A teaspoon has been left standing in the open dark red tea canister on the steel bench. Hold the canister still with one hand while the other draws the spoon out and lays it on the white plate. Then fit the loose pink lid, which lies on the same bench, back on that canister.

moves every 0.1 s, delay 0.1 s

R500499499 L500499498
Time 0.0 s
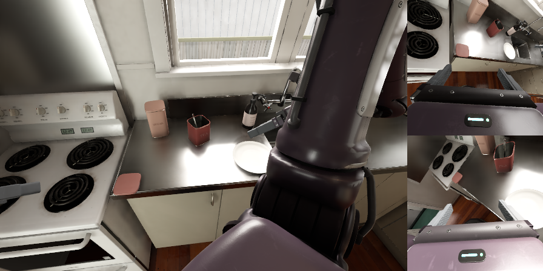C542 R540579349428568518555538574110e541485307 L410574293536566566590457495110e387552177

R497504503502501500500e500500499
R492511511504503499500e499500501 L501499499
R486518520506505499500
R480525528509507499500
R477529533511508498500
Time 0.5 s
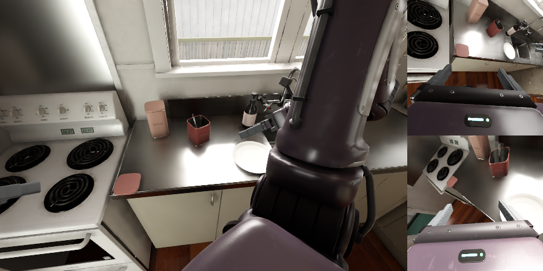C542 R535586356430567526559533574110e540486308 L410574294535566566590457495110e387552177

R477530535511509498500e492513522 L500500499
R477530534511509498500e492517526
R477530534511509498500e488521530
R477530534512509498500e488523530
R476530535512509498500e486526530
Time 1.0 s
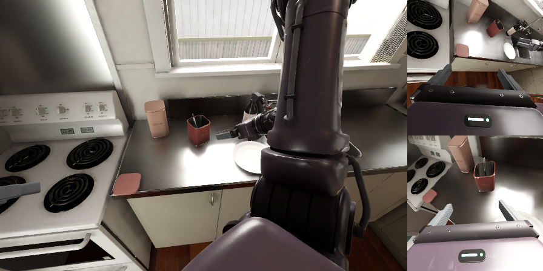C542 R520604377440560552573514567110e536496325 L410574293535566566590457495110e387552177

R477529534511509499500e490526527
R478527532511509499500e499525523
R482522526509508499500
R487516519507506499500
R493509510504503499500
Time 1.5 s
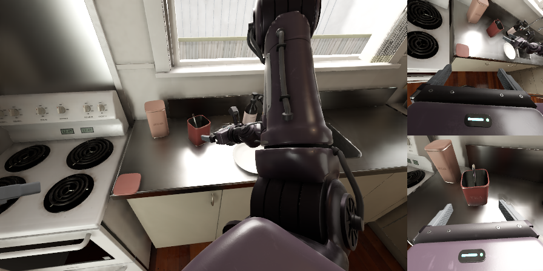C542 R510618392449552569581502558110e534507334 L410574293535566566590457495110e387552176

R498502503502501500500
R500499499
hold
hold
R500499499
R499500500
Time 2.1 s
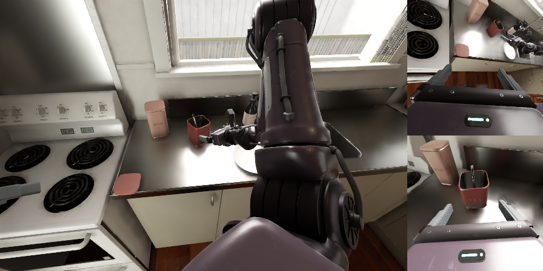C542 R509619394451550571582500557110e535510337 L410574293536566566590457495110e387552176

R495505506
R491512512
R486519519
R483523524500501499500
R483522524
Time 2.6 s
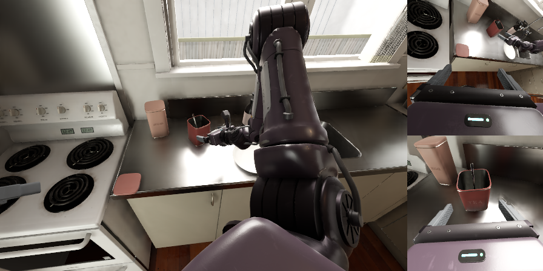C542 R505625400450550571582500557110e535515340 L410574293536566566590457495110e387552177

R485519523500501500500e476521510
R487516519e449521506
R486514515e444520501
R487511513e459519499
R491508511e473515498
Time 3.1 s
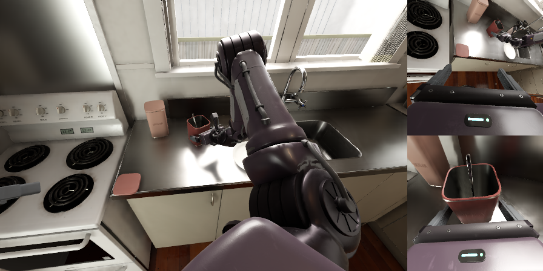C542 R496637413452550572583500556110e515529344 L410574293535566566590457495110e387552176

R496504506e486509499
Re495504500
hold
hold
hold
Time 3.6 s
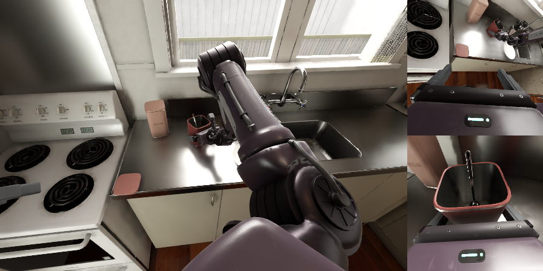C542 R494639416452550572583500556110e511531343 L411574293535566566590457495110e387552176

hold
R500498498
R501497497
hold
hold
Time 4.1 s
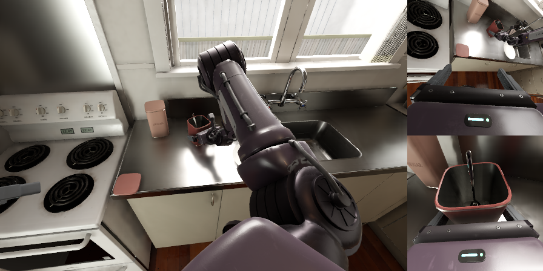C542 R494638416452550572583500556110e511531343 L411574293536566566590457495110e387552176

R500499499
hold
R500499499500500500460
hold
hold
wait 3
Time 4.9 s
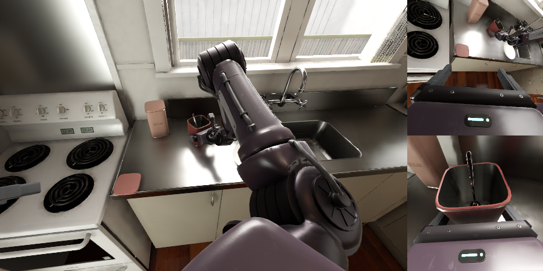C542 R494638416452550572583500556099e511531343 L410574293536566566590457495110e387552176

hold
hold
R499496496 L503502502501500501500
R496489492500498500500e485495493 L508508508503501502500
R489486485500495500500e471497488 L514516516506503503500
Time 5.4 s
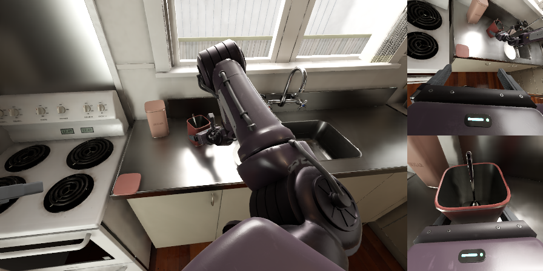C542 R493637415452550572583500556093e510530343 L411575294535566567591458494110e387552176

R480489474500491500500e463504485 L519523524508504505500
R474494465501489500500e457512482 L522528529510504506500
R471498461501488500500e459516481 L524529531510504506500
R471499459500487500500e470513484 L525529531510505506500
R471499458500487501500 L526529531511505506500
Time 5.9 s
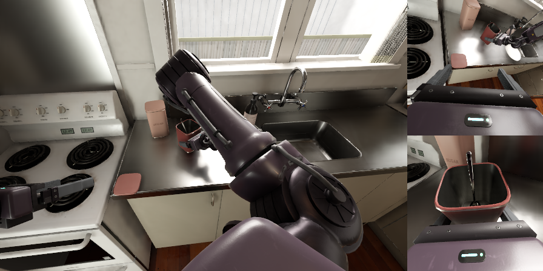C542 R481634399439551561571499571093e491533334 L423589310535558573593469481110e387560184

R471499458500487501500 L526529531511504506500
R470499459500486500500 L525529532511504507500
R471499459500486500500 L525529532511505507500
R472499460500487501500e489501489 L525529532511504506500
R476500465500489501500 L525528531510504506500
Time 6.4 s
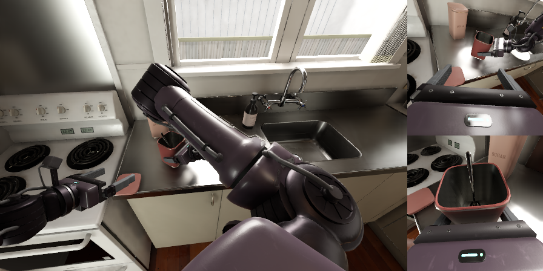C542 R464635376426551544551500586093e480537326 L437605328536547581593485467110e390573198

R482501473500492501500 L524527529510504506500
R488504481500494500500 L521524526509504506500
R493508489500496500500 L516519519507503504500
R497508494 L510510511505502502500
L504504504
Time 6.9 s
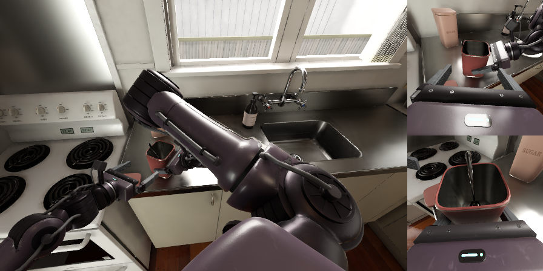C542 R456638366421551535540500592093e477539323 L448618343538537585591499460110e398584212

hold
R501499498
hold
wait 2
L500499497
R501500499
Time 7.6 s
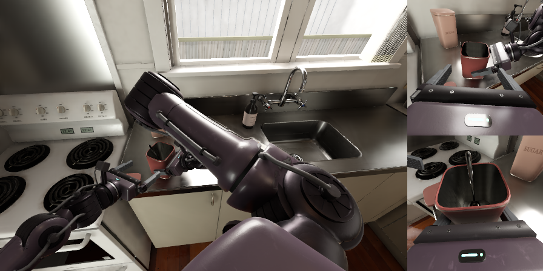C542 R456638366421550535540500592093e477540323 L448618343538537585591500460110e399584212

hold
hold
hold
R501500498500500500516
hold
hold
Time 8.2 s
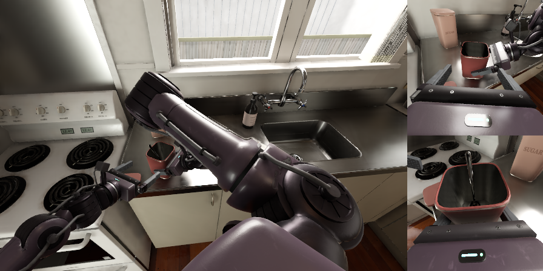C542 R456638366421550535540500592093e477540324 L448618343538537585591500460110e398584212

hold
hold
hold
R501498499
R502489498
R505477497
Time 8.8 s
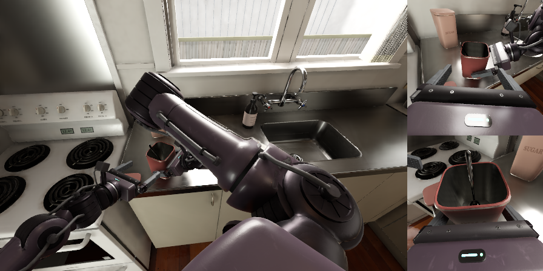C542 R457637366421550535540500592109e477539323 L448618343538537585591500460110e398584212

R508464495e510465499
R508455495e523447501
R506452496499498499500e528441495
R502455497498495497500e523447485
R493467500497491494500e514462482
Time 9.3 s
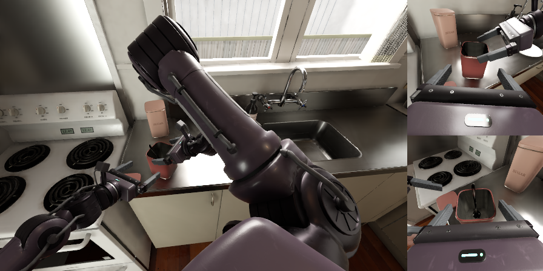C542 R459614364421552532537500593109e487513320 L448618343538537585591500459110e398584212

R485480503496488493500e503480484
R485489505496490493500e497493489
R490493503497493495500e495499493
R495495501498496498500e497501498 L501498499
Re499501500
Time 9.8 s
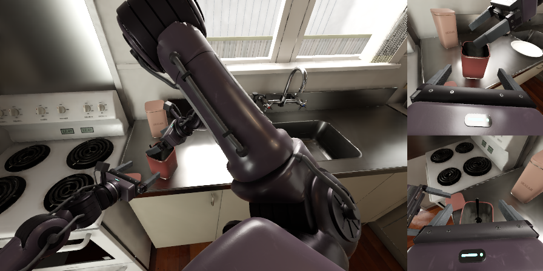C542 R454608366423562516523503597109e488507314 L448619343538537585591500460110e399584212

R501499498
R501499498501500500500 L500499498
R500499498
R499499498500500500460 L500500499
R500499498500500500460 L503504505
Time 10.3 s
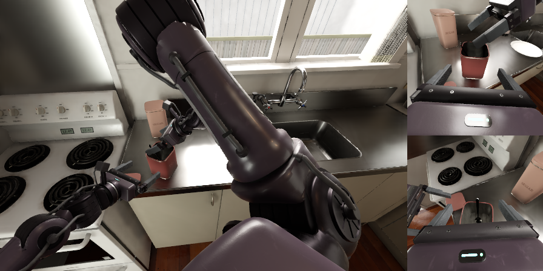C542 R454608366423562516522503597109e488507314 L448618343538537585591500460110e398584212

R501499499500500500460 L506510513
L510517521500500501500
R500500499500500500460 L513522528
R500500499500500500460 L514523530
R500500499500500500463 L513522528500499500500
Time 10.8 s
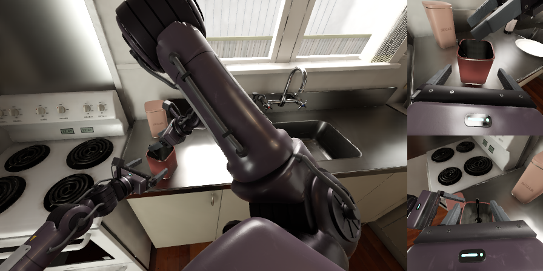C542 R453608366423562515522503597069e488507314 L453627354538537585591500459110e405587222

R495504500 L511518524
R489510502500501500500 L509514519
R486513503 L507511515
R485513503499501500500 L506509513
R487511503e490514503 L504504507
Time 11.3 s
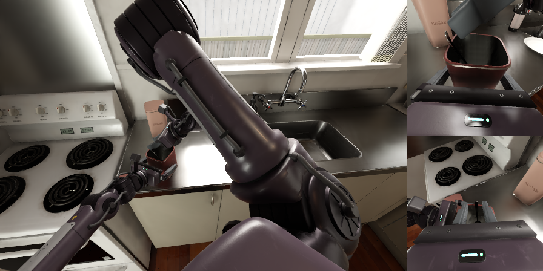C542 R448614368423562516524504597034e485511316 L458637367537537585592500460110e419589236

R490509502e486517499 L502500501
R494504500e489513499
R498500498
hold
hold
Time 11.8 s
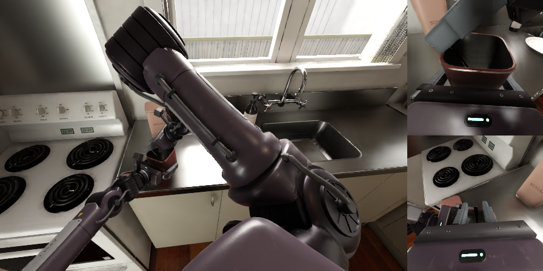C542 R445617369423562516524505597034e481516315 L459637368537537585592500460110e420589237

R501499499500500500466 L500499499500500500460
hold
L500498498
hold
hold
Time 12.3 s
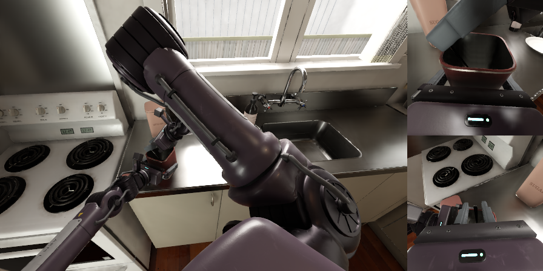C542 R445617369423562516524505597016e481516315 L459637368537538585592500460094e420589237

hold
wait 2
R500498498
R500489498
R500477499
R500464498
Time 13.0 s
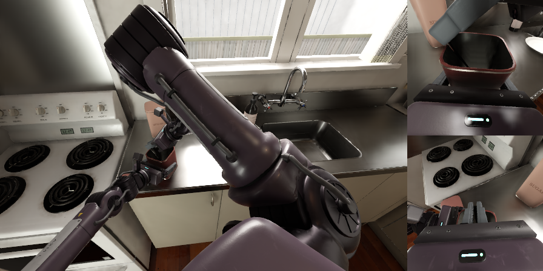C542 R445614369423562516524505597008e481513312 L459637368537538585592500460094e420589236

R501455498
R501450498
R502449499
R513456500502500496500e511479479
R527467501504500491500e518477482
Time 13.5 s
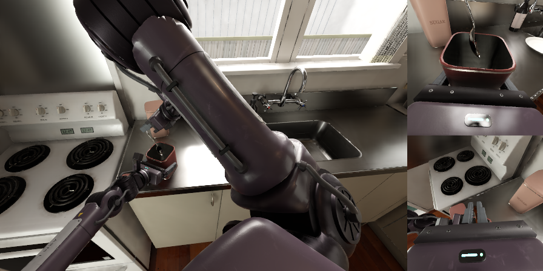C542 R446589370424563516524504597008e485499300 L459637368537538585592500460094e420589237

R540483503505500488500e514483487
R548497504506501485500e503494490
R551504504506501483500
R550506504506500483500
R551511504506500483500
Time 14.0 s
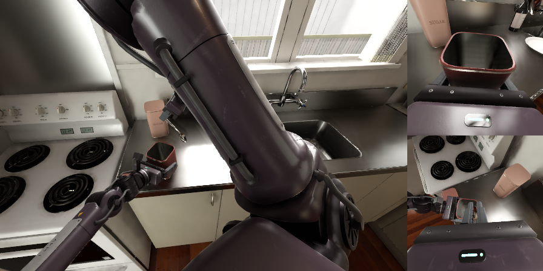C542 R467583372440577523524490596008e488494293 L458637368537538585592500460094e419589237

R552517504506501483500
R550522504506501484500e489511505
R548525504506501484500e489512509
R547528504506501485500e487515512
R545530503506500485500e488519515
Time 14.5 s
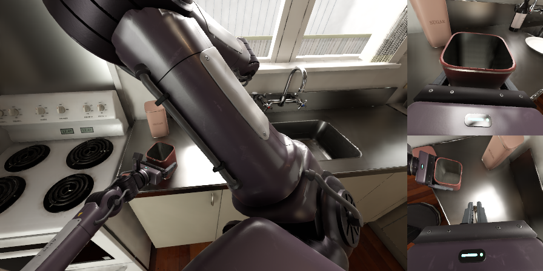C542 R497595375469589534518470594008e482501296 L458637368537538585592500460094e419589237

R543531503506500486500
R542531503505501487500
R541533503505501487500
R540534503505501487500
R539535502505501487500
